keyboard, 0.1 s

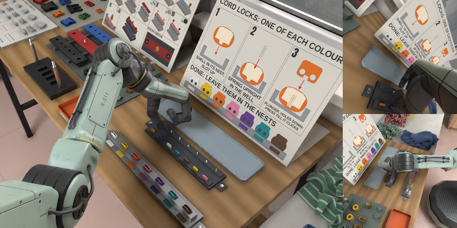R -2 680 650, 11 94 -31, 92 1 38, 0, tips 22 43 128, 24 70 131, 8 52 89, -14 49 80. Base. Camera 713, -1 70 72, 100 1 0

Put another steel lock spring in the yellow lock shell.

> a1 f1 i5 e3 j1
